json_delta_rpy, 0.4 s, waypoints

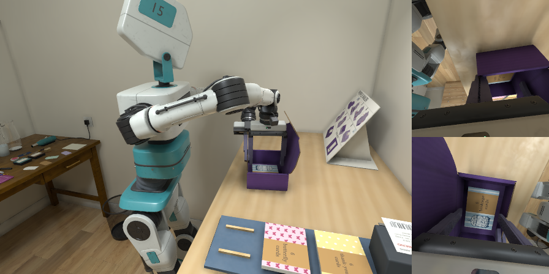R 467 -7 66, 1 0 -100, -100 1 -1, 108. L 393 50 49, 0 -66 -75, 100 -1 0, 3. Base. Camera 383 -880 498, -17 92 -35, 99 16 -4

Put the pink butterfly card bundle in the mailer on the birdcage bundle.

{"right": {"position": {"x": -6.1, "y": -52.7, "z": 37.2}, "rotation": {"roll": 0.1, "pitch": 0.6, "yaw": 0.0}}, "left": {"position": {"x": 0.1, "y": -0.4, "z": -0.1}, "rotation": {"roll": -0.4, "pitch": 0.2, "yaw": 0.0}, "grip": 0.00}, "base": {"forward": 0.0, "left": -0.1, "turn_left": 0.0}}
